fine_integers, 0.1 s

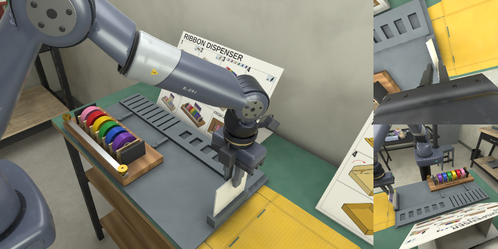R 513 -308 130, 0 0 -100, 0 -100 0, 16. Base. Camera 121 -549 637, 55 56 -61, 72 -70 1
51312,-30775,13001,31406,-54,36,1603,0,0,0

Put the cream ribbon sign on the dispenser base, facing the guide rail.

51298,-30850,12265,31400,-55,49,1603,-18,5,2
